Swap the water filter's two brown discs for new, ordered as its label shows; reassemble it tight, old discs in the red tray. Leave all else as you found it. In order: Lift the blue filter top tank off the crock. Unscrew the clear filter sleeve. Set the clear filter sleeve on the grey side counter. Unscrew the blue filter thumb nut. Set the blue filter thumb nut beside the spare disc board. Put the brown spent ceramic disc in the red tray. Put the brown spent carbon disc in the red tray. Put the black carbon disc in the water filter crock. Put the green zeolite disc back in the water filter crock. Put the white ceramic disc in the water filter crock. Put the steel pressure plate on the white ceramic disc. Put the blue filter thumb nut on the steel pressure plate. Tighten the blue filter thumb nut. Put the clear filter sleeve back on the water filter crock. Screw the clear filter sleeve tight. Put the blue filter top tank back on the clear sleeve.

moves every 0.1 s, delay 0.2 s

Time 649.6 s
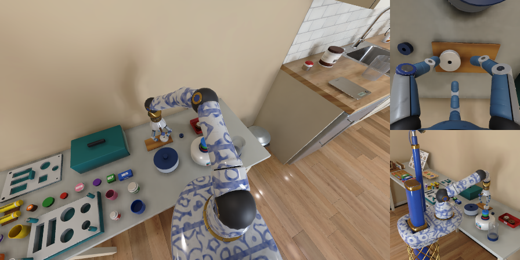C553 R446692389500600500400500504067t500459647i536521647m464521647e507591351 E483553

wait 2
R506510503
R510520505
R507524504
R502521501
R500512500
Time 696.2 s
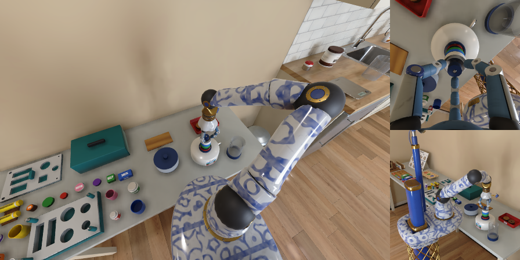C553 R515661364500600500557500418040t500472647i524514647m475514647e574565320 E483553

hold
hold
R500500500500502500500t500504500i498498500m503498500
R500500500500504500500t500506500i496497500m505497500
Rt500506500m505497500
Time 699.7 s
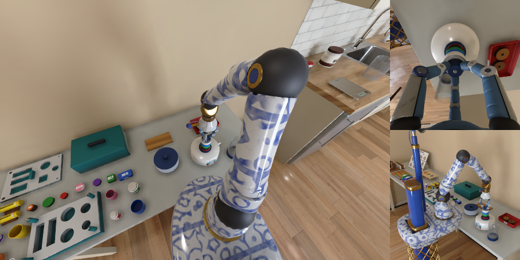C553 R514662363500600500535500594024t500481647i517510646m482510647e534541310 E483553

R501500500500552500500
R501500500500552500500
R501500500500553500500
R501500499500553500500
R501500499500552499500
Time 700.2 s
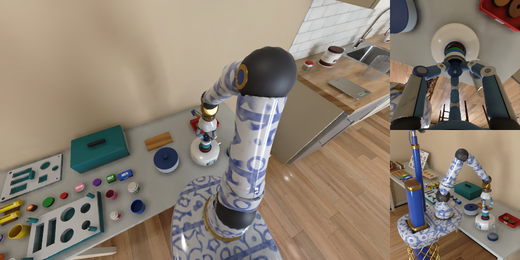C553 R514661363500600500599500512024t500481647i517510646m482510647e528540309 E483553

R501500499500552499500
R501500499500553500500e494500499
R501500499500553500500
R501500499499549500500i486492493
R500500499499530500500
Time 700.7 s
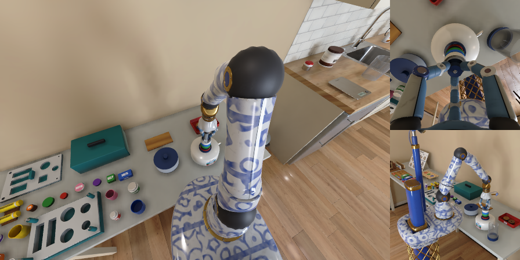C553 R514662363500600500572500430024t500481647i517510646m482510647e524539308 E483553

R500500499500511500500
hold
hold
R500500499500498499500t500511495i490493494m512492494
R500500499500496499500t500504499i496498499m504497499
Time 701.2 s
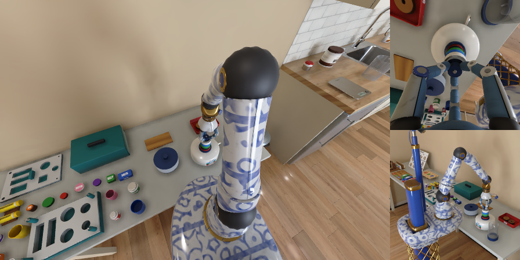C553 R514662363500600500531501405024t500481647i516510646m482509647e521539308 E483553

R500500499499497500500t500499500i501500500m499500500
R500500500499497500500t500499500i501501500m499501500
R500501500500492500500t500499500i502501500m499501500
R500500500500485500500t500498500i502501500m498502500
R500500500500474500500t500494499i505503500m495504500
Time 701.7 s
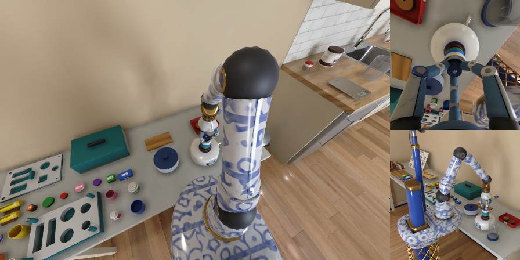C553 R514662363500600500537500407028t500478648i518511646m480510647e521539308 E483553

R500500500500464500500t500492499i506503500
R500500500500456500500t500495499i504502500
R500500500500450500500t500499500m499501500
R500500500500448500500t500501500i501500500
R500500500500448500500
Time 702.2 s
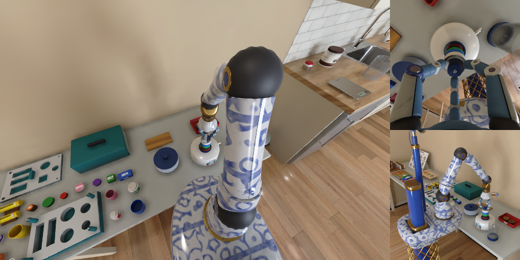C553 R514662363500600500585499447041t500471647i523514647m475513647e524539309 E483553

R501499500500448501500
R501499500500447501500
R500500500500447500500
R499500500500447500500
R500500500500447500500e514502502
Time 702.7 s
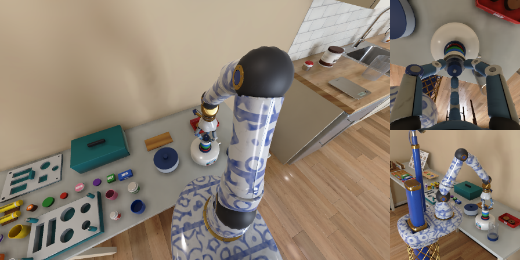C553 R514662363500600500591500542040t500472647i524514647m475513647e529540309 E483553

R501500500500447500500
R500500500500447500500
R499500500500448500500
R500500500500448500500
R501500500500447500500
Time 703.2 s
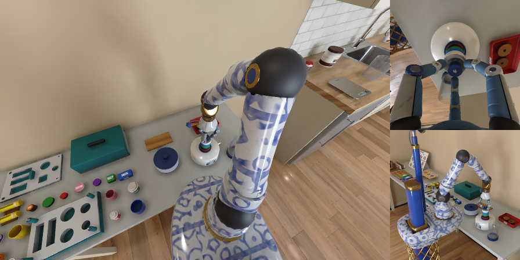C553 R514662363500600500514500599040t500472647i524514647m475513647e535541310 E483553

R500500500500447500500e517504504
R500500500500448500500
R500500500500448500500
R500500500500447500500
R500500500500447500500
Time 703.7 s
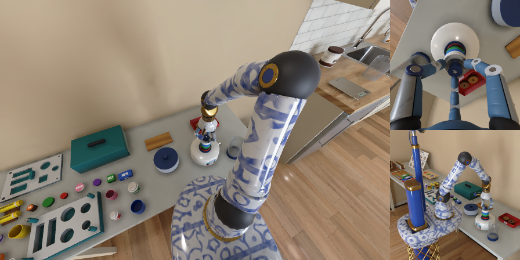C553 R514662363500600500425500566040t500472647i524514647m475513647e543543312 E483553

R500500500500448500500
R500500500500447500500e522511505
R500500500500447500500
R500499500500448500500
R499499500500448500500
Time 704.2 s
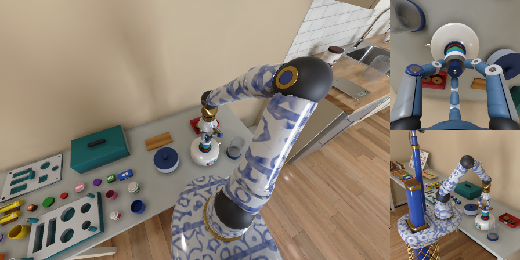C553 R515662363500600500404500472040t500472647i524514647m475513647e554548314 E483553

R500500500500448500500
R500500500500447500500
R500500500500447500500e523518506
R500500500501447500500
R500500500500447501500
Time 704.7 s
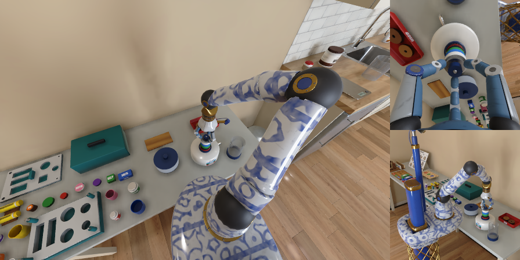C553 R514662363500600500462500408040t500472647i524514647m475513647e562553316 E483553

R500500499500451500500
R500500500500470500500
R500500500500489500500
hold
hold
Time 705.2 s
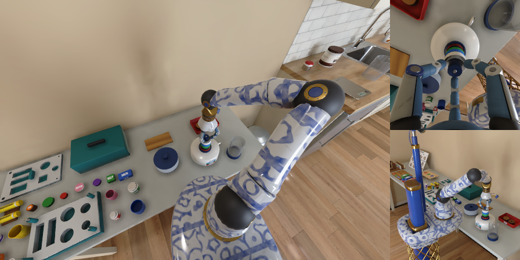C553 R514662363500600500545500411040t500472647i524514647m475513647e572562319 E483553

R500500500500502500500t500503500i498498500m504499500
R500500500500504500500t500506500i496497500m506498500
Rm506497500
Rt500505500i496498500m505497500
Rt500505500i495498500m505497500
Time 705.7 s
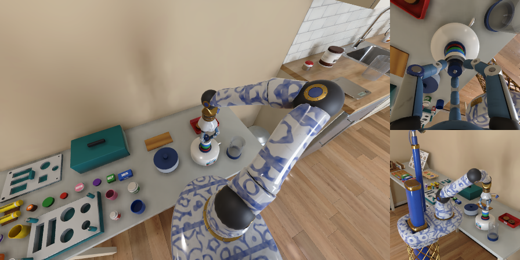C553 R515662364500600500544500410036t500475647i523513647m478513647e571562319 E483553

R500500500500502500500t500505500i496498500m501499499
R500500500500509500500t500500499i495497500
R500500500500517500500t500506497i494496497m509495496
R500500499500527500500t500515493i483490490m521488489
R500500500500537500500t500520491i478489486m525484485e489489497
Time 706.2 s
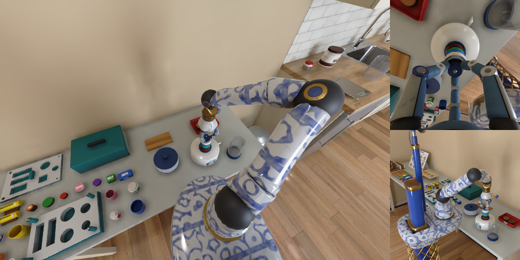C553 R515662364500600500535500406027t500479647i518510647m481511647e570560319 E483553

R500500500500545500500i477490487m523485486
R500500500500550500500t500521489i475489484m525483483
R500499500499553500500t500523488i472487482m528481481
R500499500499553500500t500525486i470485479m530480478
R500500500500553500500e481487495
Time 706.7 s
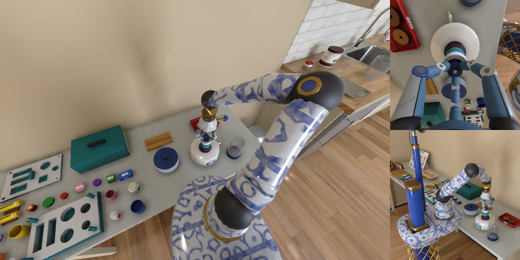C553 R514662364500600500468500405023t500481646i517509646m484511646e563554317 E483553

R500500500500554500500i470485479m530479478
R500500500500553500500
R500500500499553500500
R500500500499553500500
R500500500500553500500
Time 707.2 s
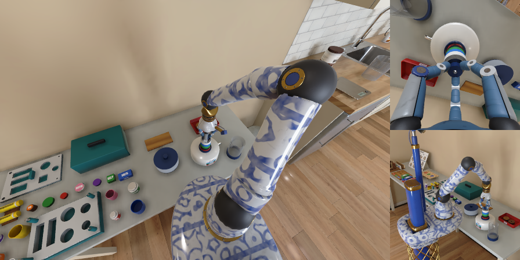C553 R514662363500600500401500486023t500481646i517509646m484511646e550546313 E483553

R500500500500553500500i469486478m529478478e484494497
R500500500499553500500t500522488i471488481m526480481
R500500500499553500500t500525486i469486478m529478478
R500500500500553500500
R500500500500554500500t500519490i475490485m522481485
